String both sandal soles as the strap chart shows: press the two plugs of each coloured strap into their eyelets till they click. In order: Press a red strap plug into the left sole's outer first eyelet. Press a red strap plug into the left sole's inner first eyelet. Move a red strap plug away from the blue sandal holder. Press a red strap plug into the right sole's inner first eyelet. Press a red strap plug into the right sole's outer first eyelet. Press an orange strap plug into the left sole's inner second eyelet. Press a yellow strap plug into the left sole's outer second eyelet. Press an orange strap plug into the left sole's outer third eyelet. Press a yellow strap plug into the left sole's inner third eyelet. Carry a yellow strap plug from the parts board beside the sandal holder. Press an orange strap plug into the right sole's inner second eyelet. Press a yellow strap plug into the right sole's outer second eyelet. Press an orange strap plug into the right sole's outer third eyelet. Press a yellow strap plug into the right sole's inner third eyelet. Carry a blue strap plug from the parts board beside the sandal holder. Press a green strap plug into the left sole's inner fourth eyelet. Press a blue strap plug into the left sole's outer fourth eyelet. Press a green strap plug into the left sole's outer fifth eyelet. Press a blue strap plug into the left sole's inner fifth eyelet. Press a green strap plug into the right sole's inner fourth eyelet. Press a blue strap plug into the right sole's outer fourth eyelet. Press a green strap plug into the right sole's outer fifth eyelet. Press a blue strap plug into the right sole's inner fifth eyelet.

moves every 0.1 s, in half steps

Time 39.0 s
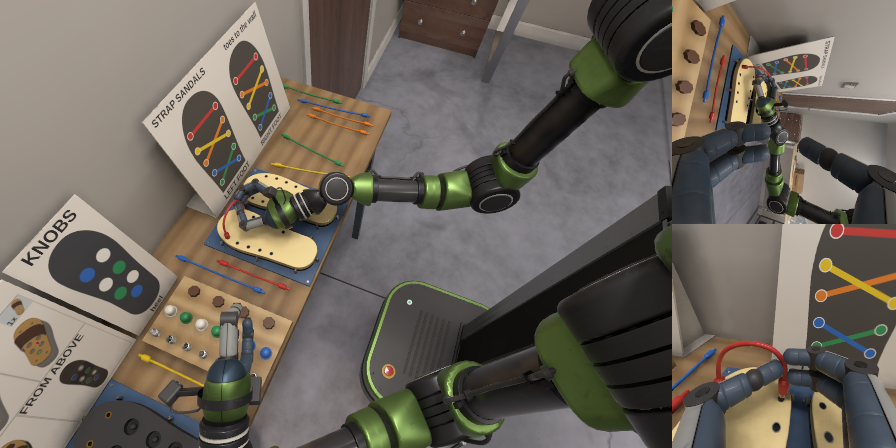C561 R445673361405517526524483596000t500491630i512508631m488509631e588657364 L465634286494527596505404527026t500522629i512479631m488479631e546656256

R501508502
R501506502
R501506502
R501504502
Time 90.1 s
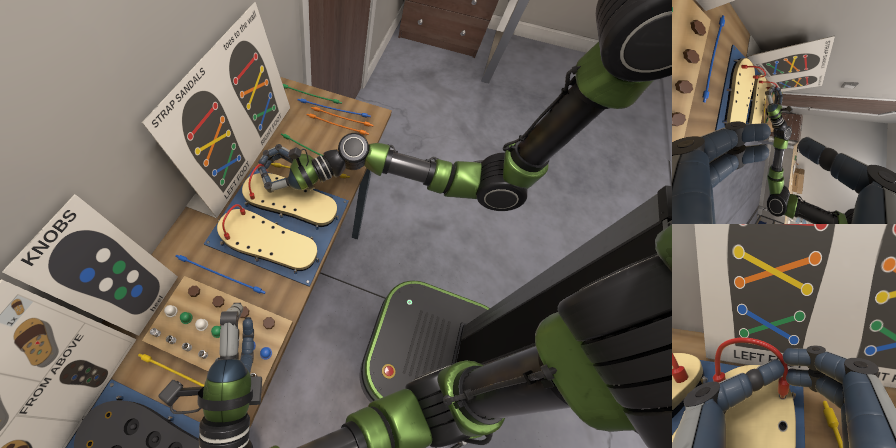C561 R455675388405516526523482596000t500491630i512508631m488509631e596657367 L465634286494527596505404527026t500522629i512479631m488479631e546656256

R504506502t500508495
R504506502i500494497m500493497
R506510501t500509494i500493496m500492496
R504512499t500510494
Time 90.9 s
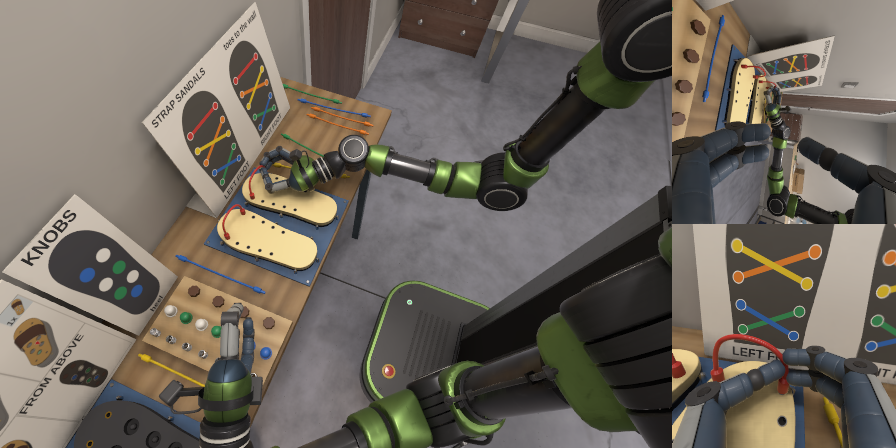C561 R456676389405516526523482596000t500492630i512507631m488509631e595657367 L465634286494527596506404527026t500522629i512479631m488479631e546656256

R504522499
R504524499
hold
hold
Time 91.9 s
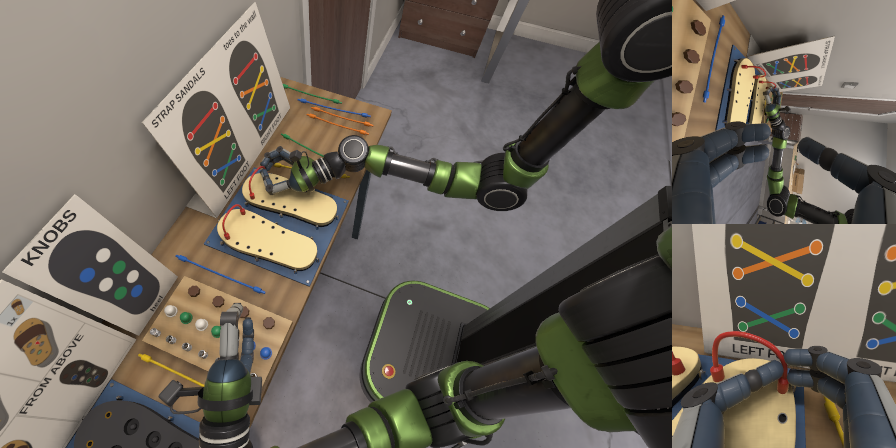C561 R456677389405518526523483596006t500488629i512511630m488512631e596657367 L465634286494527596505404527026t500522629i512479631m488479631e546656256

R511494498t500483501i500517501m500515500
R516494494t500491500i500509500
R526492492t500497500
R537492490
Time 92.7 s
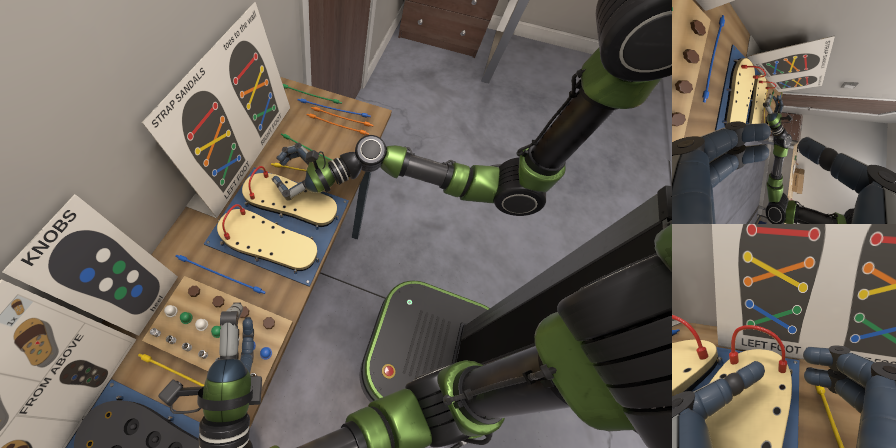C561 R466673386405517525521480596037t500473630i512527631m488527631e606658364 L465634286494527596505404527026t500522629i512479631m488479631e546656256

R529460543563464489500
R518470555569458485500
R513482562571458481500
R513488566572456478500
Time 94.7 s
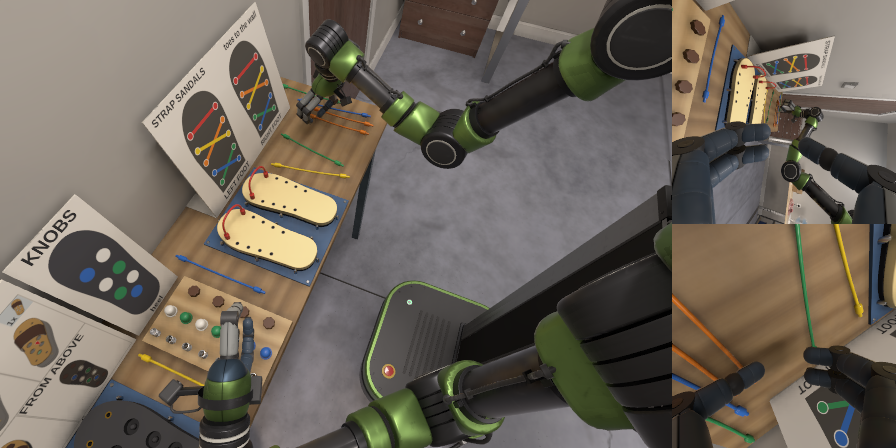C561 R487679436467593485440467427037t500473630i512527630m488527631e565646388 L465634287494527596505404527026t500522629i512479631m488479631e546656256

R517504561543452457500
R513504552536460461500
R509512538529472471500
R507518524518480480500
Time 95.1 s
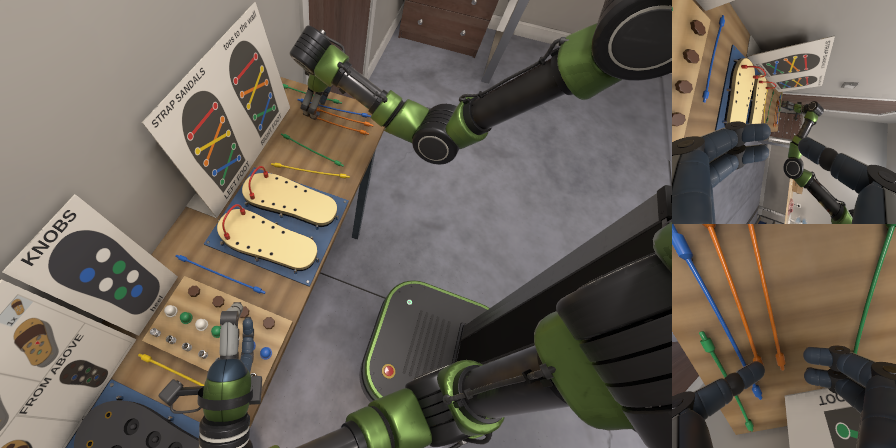C561 R490680446492600501457497410037t500473630i512527630m488527631e560644389 L465634287494527596505404527026t500522629i512479631m488479631e546656256

R505516511510490491500
hold
hold
hold
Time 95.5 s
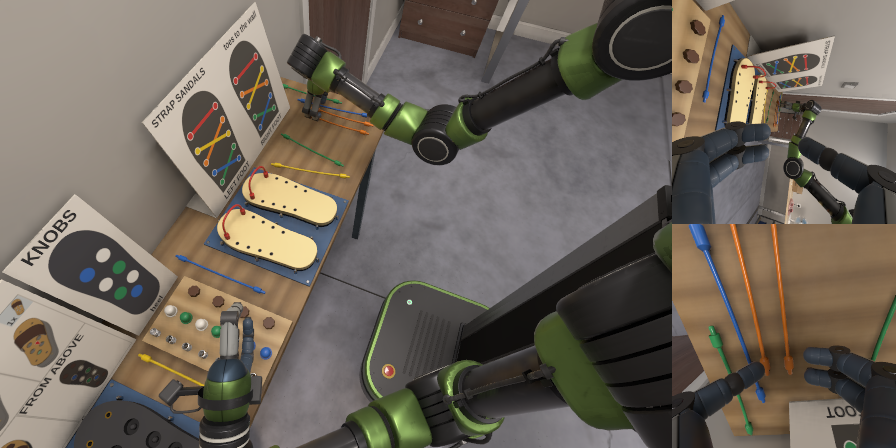C561 R490683448497600505461503408037t500473630i512527630m488527631e560644388 L465634287494527596505404527026t500522629i512479631m488479631e546656256

R504518495500498500500t500504500i500496500m500496500
R506536491500496500500t500505500i500495500m500495500
R506548491t500505500i500495500m500495500
R504544495t500505500i500495500m500495500
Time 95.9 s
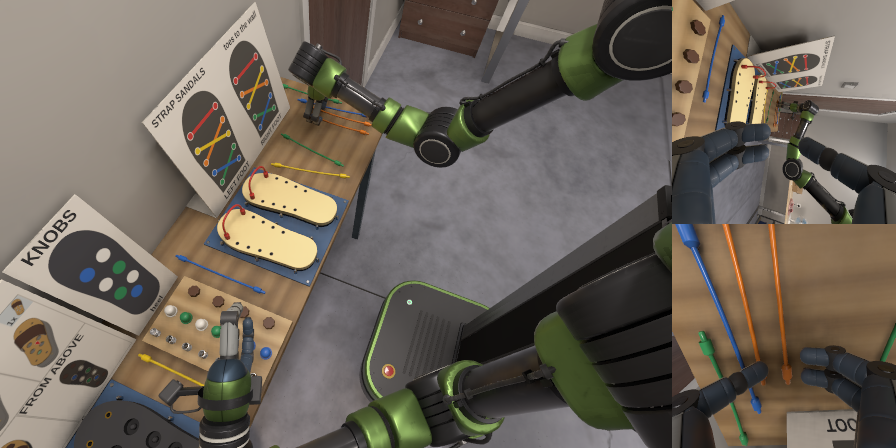C561 R491687447497600505462503407029t500477630i512523630m488523631e561645387 L465634287494527596505404527026t500522629i512479631m488479631e546656256

R502532499t500505500i500495500m500495500
R502520499t500505500i500495500m500495500
R502510499t500505500i500495500m500495500
Rt500505500i500495500m500495500
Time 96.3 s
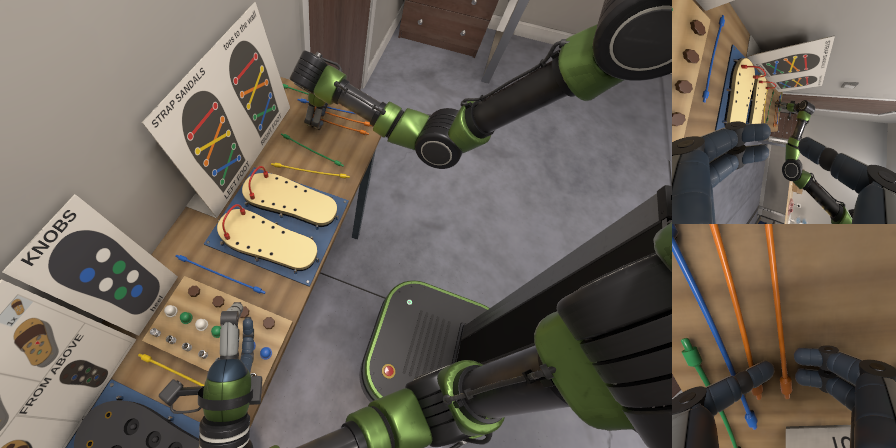C561 R491691447496600505463504407018t500482629i512517630m488517631e562645387 L465634287494527596506404527026t500522629i512479631m488479631e546656256

Rt500505500i500495500m500495500
Rt500504500i500495500m500495500
Rt500504501i500496501m500495500
Rt500504501i500496501m500495500
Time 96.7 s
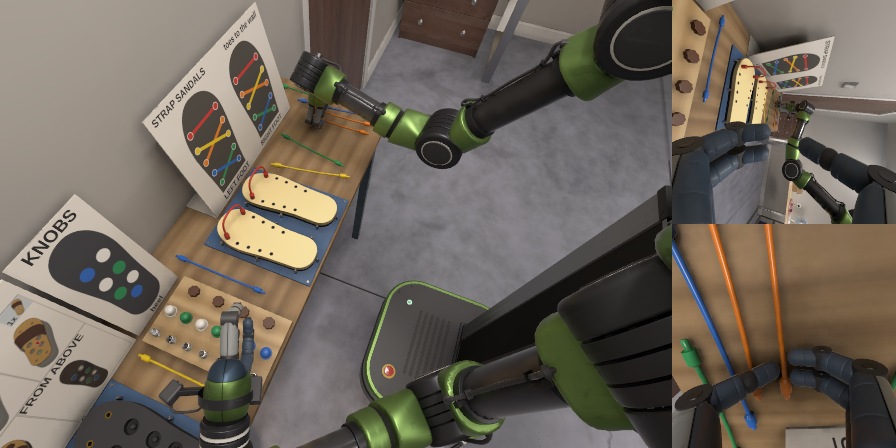C561 R491692447496600505463504407007t500488629i512512630m488512631e562645387 L465634286494527596505404527026t500522629i512479631m488479631e546656256

R502498499t500504501i500496501m500495500
R502492499t500504501i500495500m500495500
R502478499t500504500i500495500m500495500
R502462499t500505500i500494500m500500499
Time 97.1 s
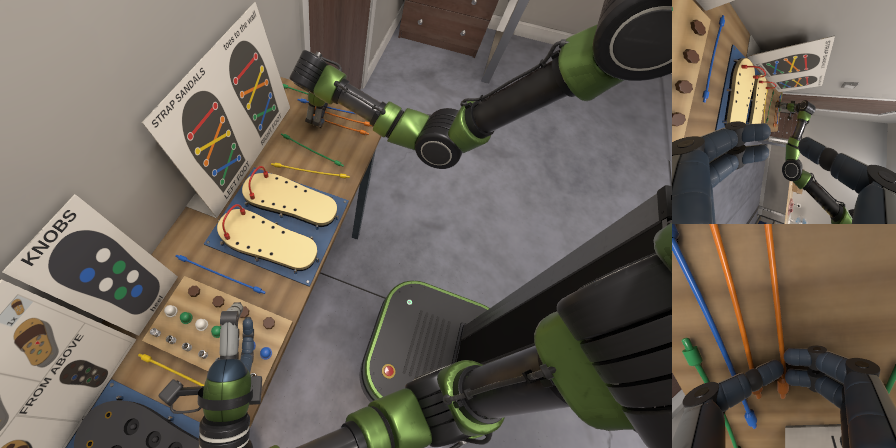C561 R491691446497600505463503407001t500491630i512509631m488508631e562645387 L465634287494527596505404527026t500522629i512479631m488479631e546656256

R503446501t500501499i500494499
R503442501i500493499
R503456501t500503498i500497498m500497499
Rt500506497i500497497m500496499
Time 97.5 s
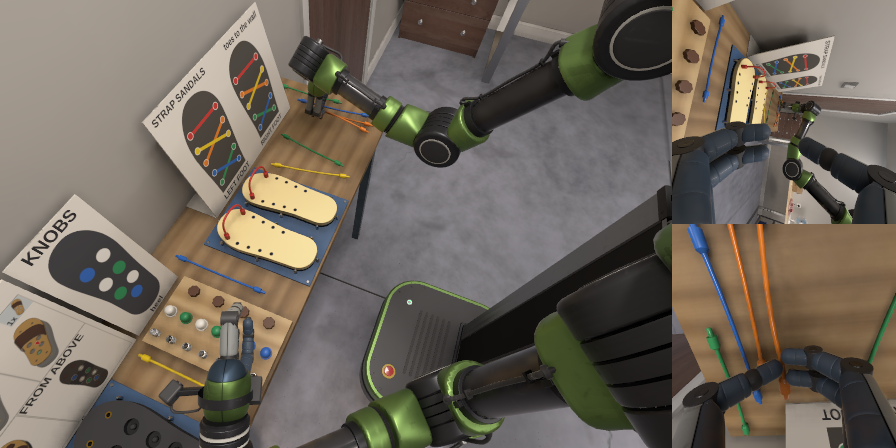C561 R491682446496600505463503407000t500490631i512506633m488509631e561645387 L465634286494527596506404527026t500522629i512479631m488479631e546656256

hold
hold
hold
hold
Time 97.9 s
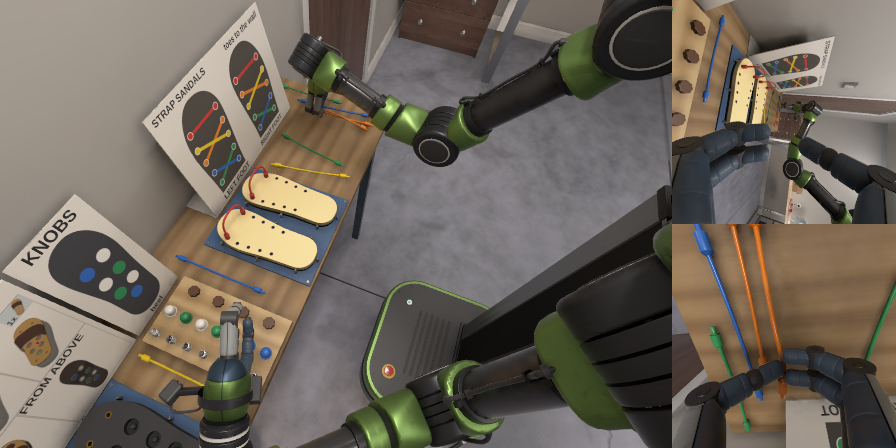C561 R491681446497600505463503407000t500492630i512507632m488508631e561644388 L465634287494527596505404527026t500522629i512479631m488479631e546656256

hold
hold
R497476495496504508500
R488452489487510516500
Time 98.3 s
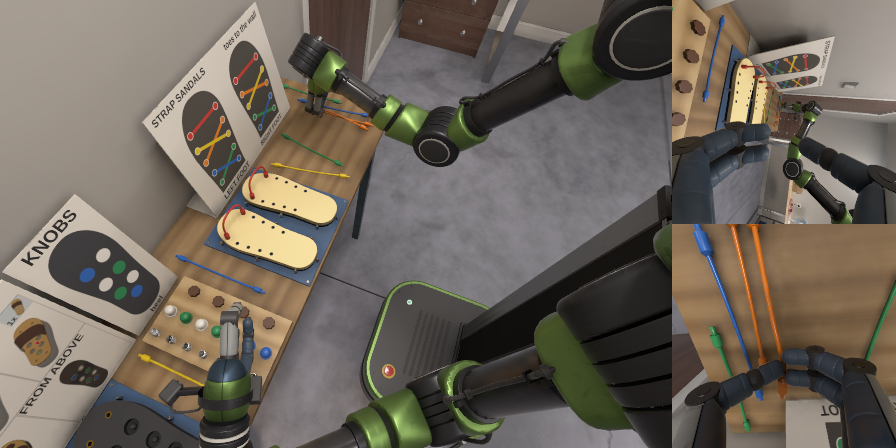C561 R491681446497600505463503407000t500492630i512507632m488508631e561644388 L465634287494527596505404527026t500522629i512479631m488479631e546656256

R476432475472520533500
R468432464461528546500
R465438451452532554500t500505497i500495497m500497498
R465446444449536556500t500506497m500496498
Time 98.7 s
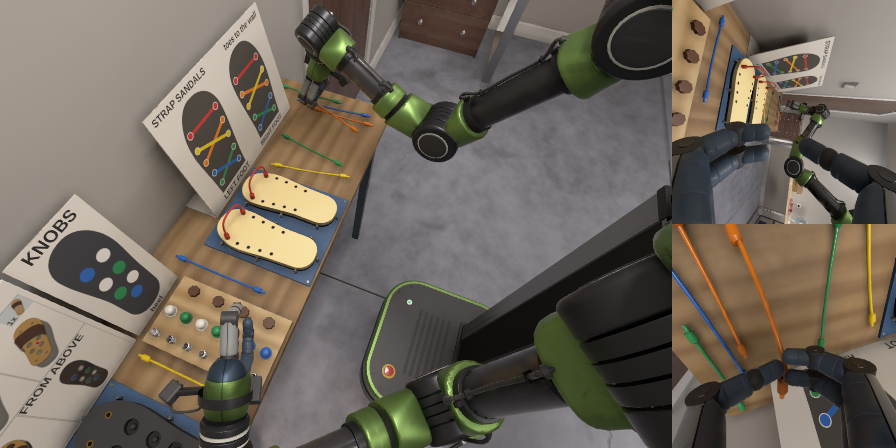C561 R486671442477597491453481414000t500492630i512507632m488508631e561644391 L465634287494527596505404527026t500522629i512479631m488479631e546656256

R465456434445538554500t500506496
R470464426443540551500t500507496i500494497
R472474415440540547500i500494496m500495497
R475482409440542543500
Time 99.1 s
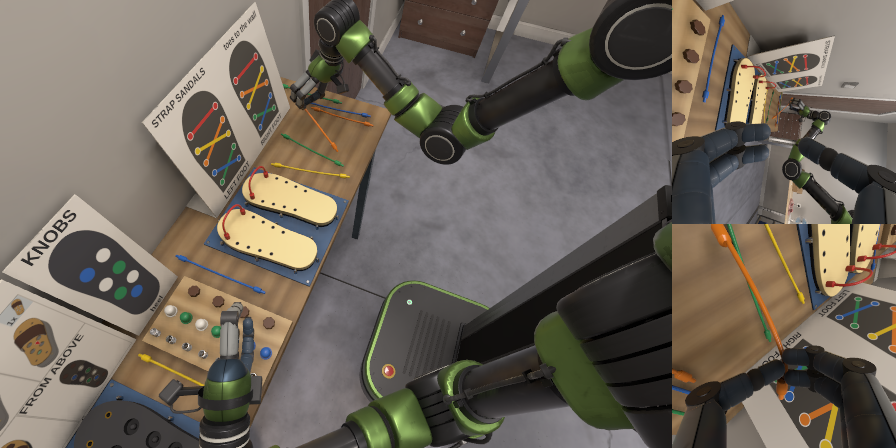C561 R478663428441575471449437441000t500492630i512507632m488507631e567647390 L465634287494527596505404527026t500522629i512479631m488479631e546656256

R477494397436544538500t500507496
R478502389435546532500m500496498
R478510382433546526500
R475516377430548521500
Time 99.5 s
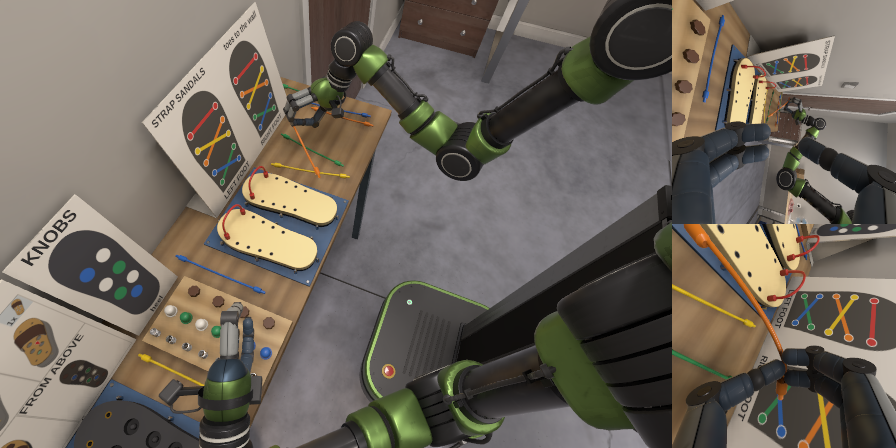C561 R474662413422553466453415477000t500492630i512507631m488507630e577652382 L465634287494527596505404527026t500522629i512479631m488479631e546656256

R474520375429548516500
R474520375428548515500
R473518378429546512500
R472516384427546510500
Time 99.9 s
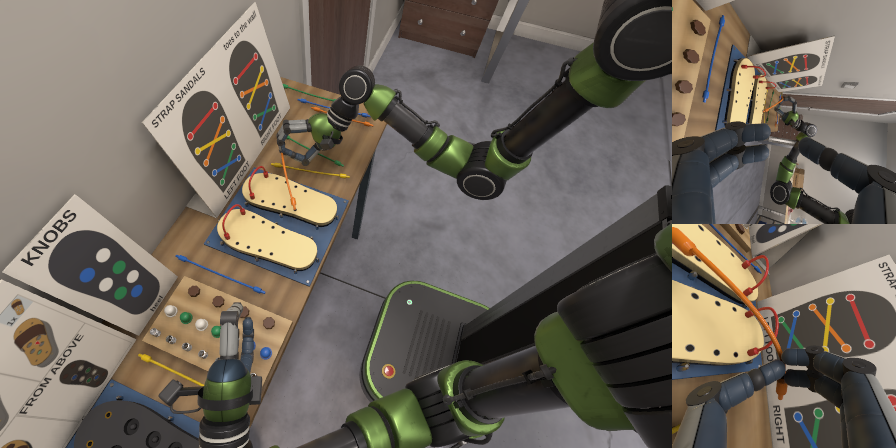C561 R468664390408530475464412531000t500493630i512507631m488507630e588656372 L465634287494527596505404527026t500522629i512479631m488479631e546656256

R469512390427544506500
R468508399426544504500
R463506406426542504500
R461506413424542505500
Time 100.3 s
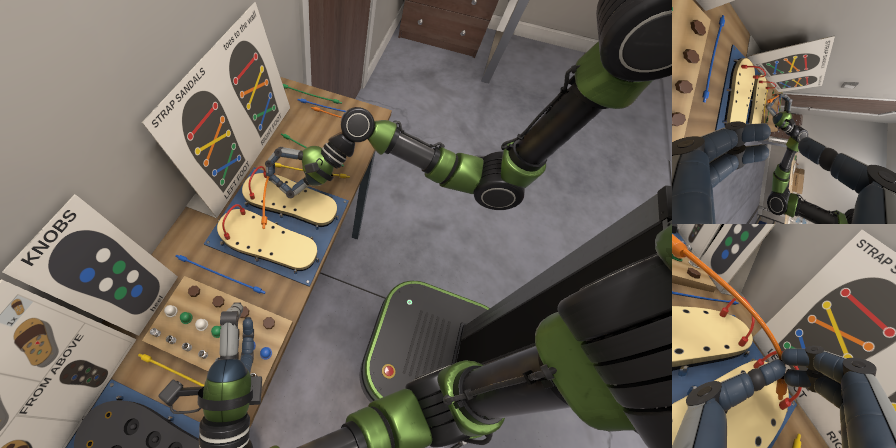C561 R463665374403520488477430567000t500493630i512507631m488507630e595657367 L465634286494527596505404527026t500522629i512479631m488479631e546656256

R457506423423540504500
R455508434425538503500
R457514447435534503500
R462522461446528502500
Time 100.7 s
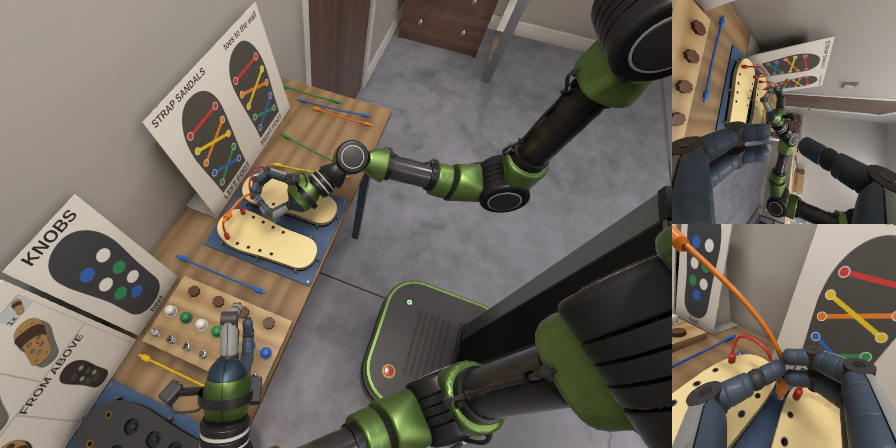C561 R455666362401517504498466594000t500493630i512507631m488507630e595657366 L465634286494527596505404527026t500522629i512479631m488479631e546656256

R474530476463520503500
R486532490478512500500
R496524498
R500510500496502501500
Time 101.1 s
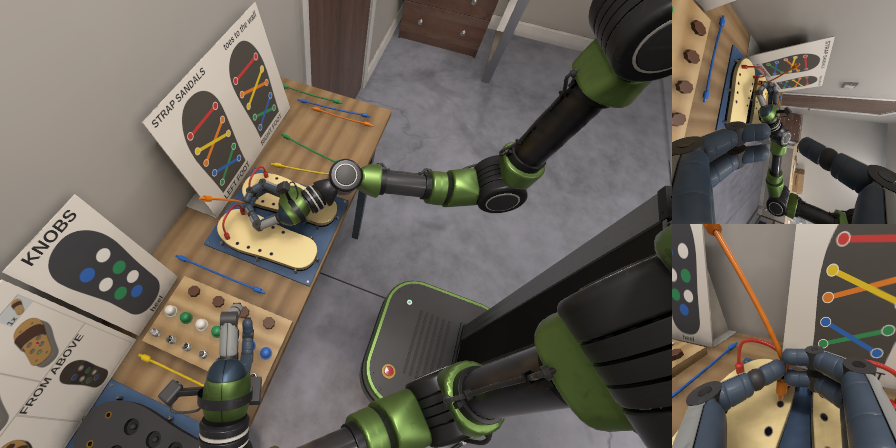C561 R450672358402518512509486599000t500493630i512507631m488507630e593657365 L465634286494527596505404527026t500522629i512479631m488479631e546656256

hold
hold
hold
hold
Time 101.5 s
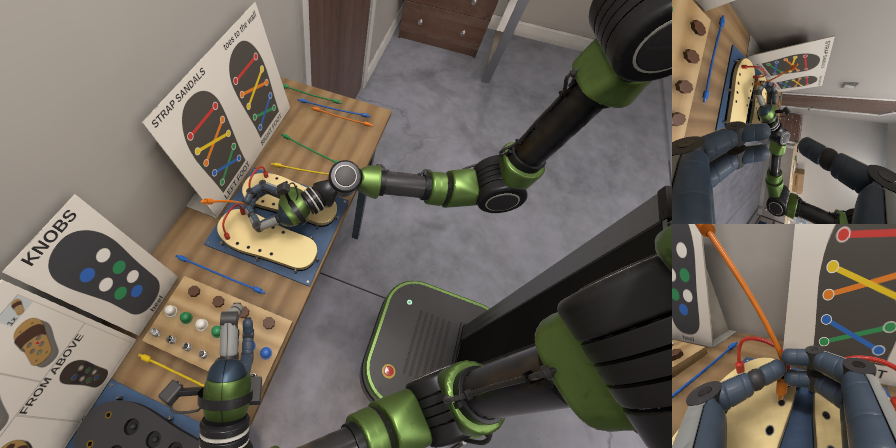C561 R450672358402517512509487599000t500493630i512507631m488507630e593657365 L465634286494527596505404527026t500522629i512479631m488479631e546656256

hold
hold
hold
hold
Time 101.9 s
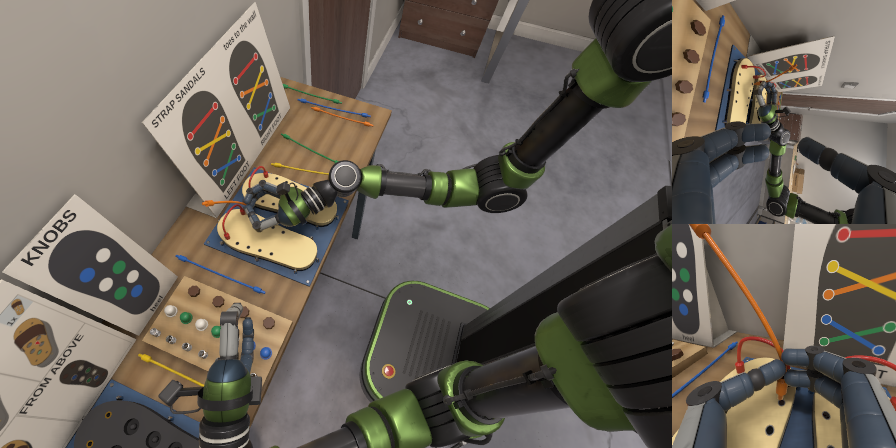C561 R450672358402517512509487599000t500493630i512507631m488507630e593657365 L465634286494527596505404527026t500522629i512479631m488479631e546656256

hold
hold
hold
hold
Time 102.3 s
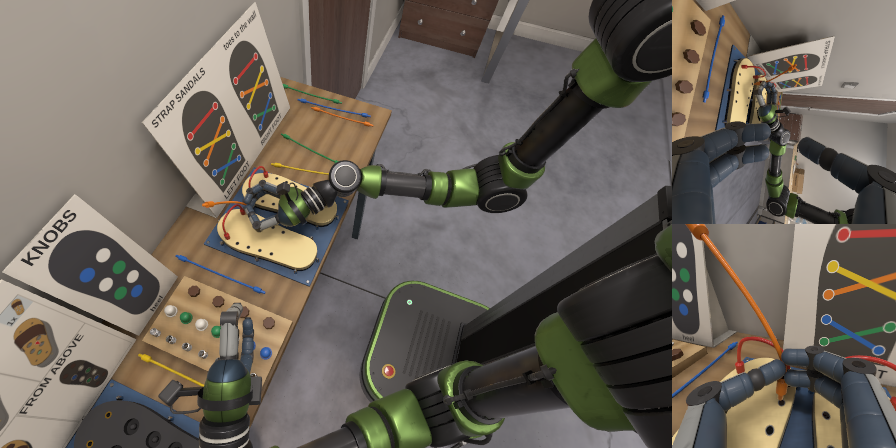C561 R450672358402517512509487599000t500493630i512506631m488507630e593657365 L465634286494527596505404527026t500522629i512479631m488479631e546656256

hold
R503502501507500500500
R502504499513500498500
R502506499513500498500
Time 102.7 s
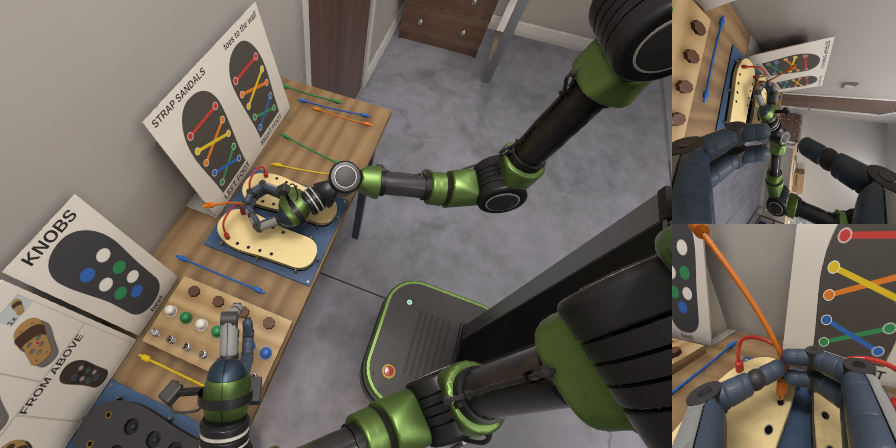C561 R450672358402517512509485598000t500493630i512506631m488507630e593657365 L465634286494527596505404527026t500522629i512479631m488479631e546656256

R502506499
R503508501
R503508501
R503506501
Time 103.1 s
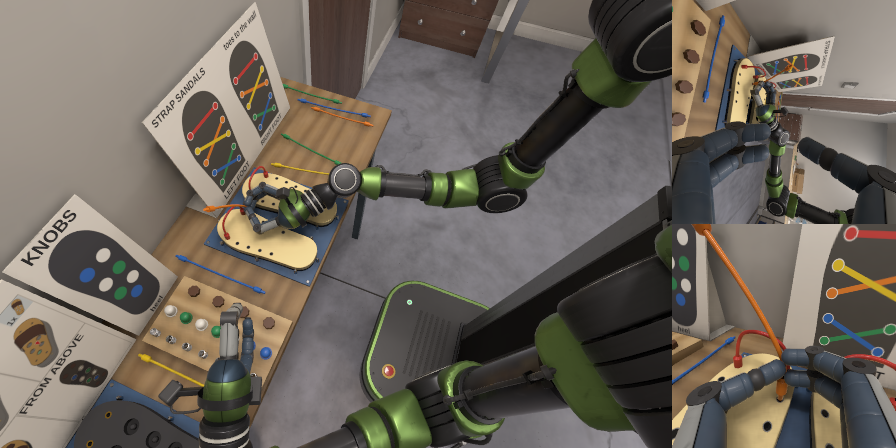C561 R450674358402517513509481598000t500493630i512506631m488507630e593657365 L465634286494527596505404527026t500522629i512479631m488479631e546656256

R504506499
hold
hold
hold
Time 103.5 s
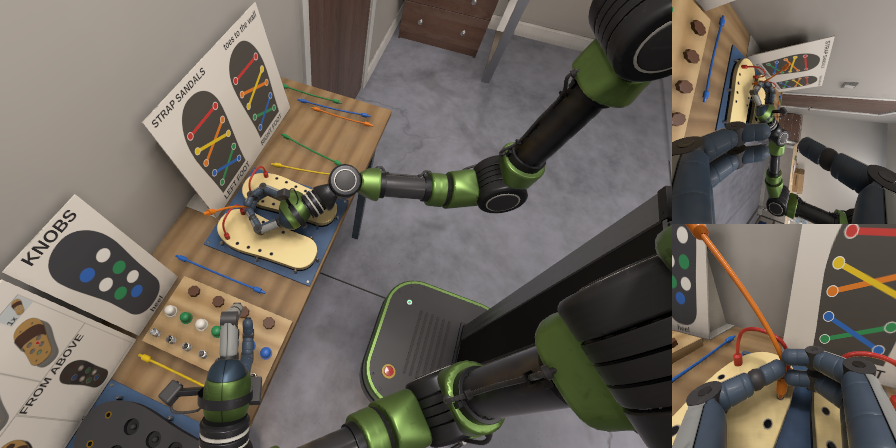C561 R450675358402517513509481598000t500493630i512506631m488507631e593657365 L465634286494527596505404527026t500522629i512479631m488479631e546656256

hold
hold
hold
hold
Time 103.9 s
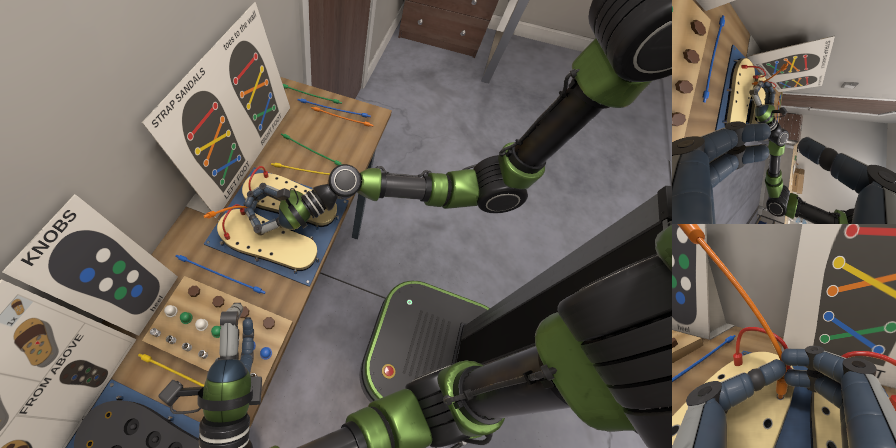C561 R450675358402517513509481598000t500493630i512506631m488507631e593657365 L465634286494527596505404527026t500522629i512479631m488479631e546656256

hold
hold
hold
hold
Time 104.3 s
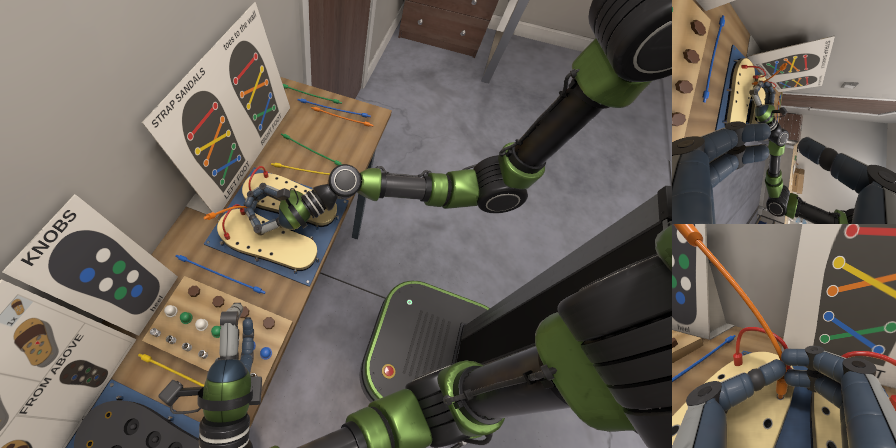C561 R450675358402517513509481598000t500493630i512506631m488507631e593657365 L465634286494527596505404527026t500522629i512479631m488479631e546656256

hold
hold
Rt500507495i500494497m500495497
R507502500t500509494i500492496m500493496
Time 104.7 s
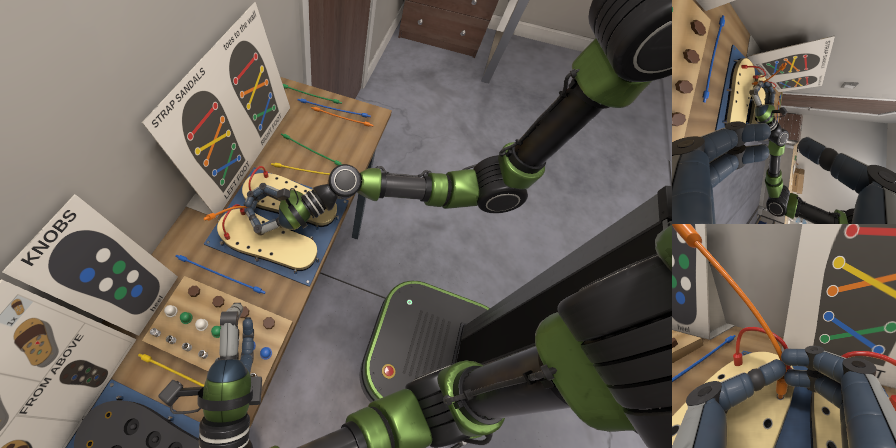C561 R450675358402517513509481598000t500493630i512506631m488507631e593657365 L465634286494527596505404527026t500522629i512479631m488479631e546656256

R512504499
R513506498
R512508499t500509494
R509512499
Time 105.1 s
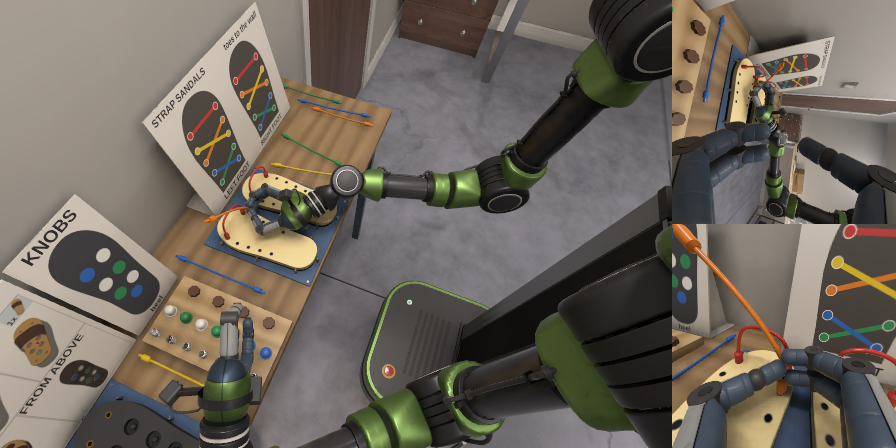C561 R452675358402517513510481598000t500493630i512506631m488507631e594657365 L465634286494527596505404527026t500522629i512479631m488479631e546656256

R507514500
R506516498
R506520498
R506522498
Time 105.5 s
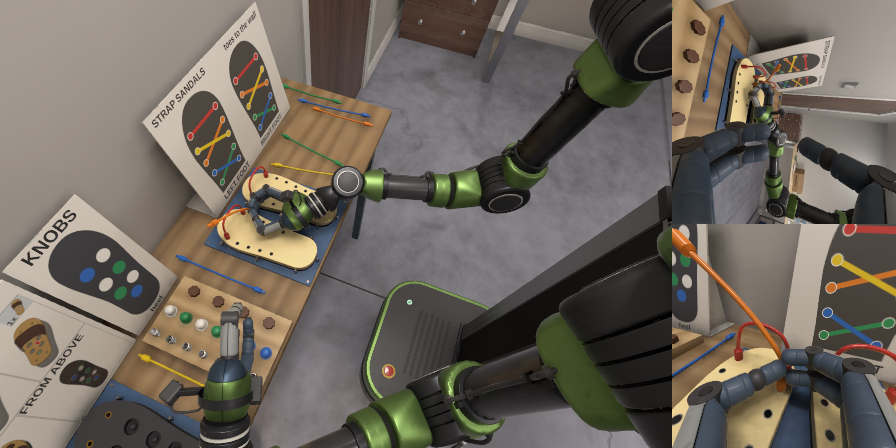C561 R452676358402517513510480598000t500494629i512506631m488508631e594657365 L465634286494527596506404527026t500522629i512479631m488479631e546656256

R504520499
R504522499
R504522499
hold
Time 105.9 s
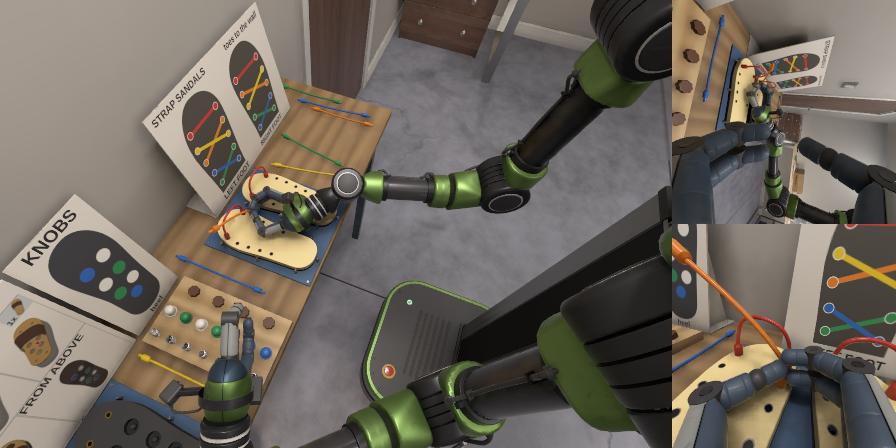C561 R452678358402517513510480598000t500494629i512506631m488508631e594657365 L465634286494527596506404527026t500522629i512479631m488479631e546656256

hold
hold
hold
hold
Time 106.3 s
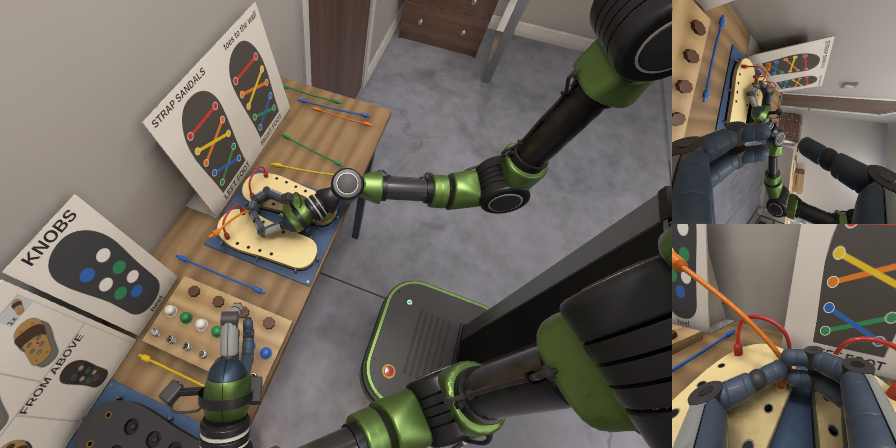C561 R452678358402517513510480598000t500494629i512506631m488508631e594657365 L465634286494527596506404527026t500522629i512479631m488479631e546656256

hold
hold
hold
hold
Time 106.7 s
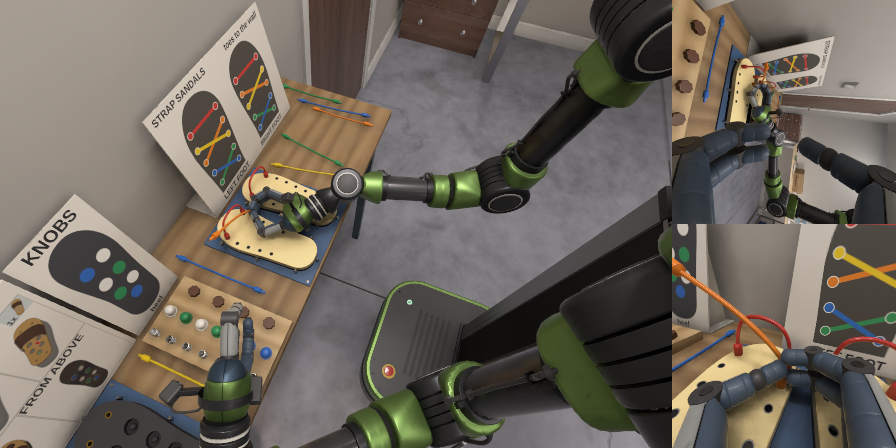C561 R452678358402517513510480598000t500494629i512506631m488508631e594657365 L465634286494527596506404527026t500522629i512479631m488479631e546656256

hold
hold
hold
hold
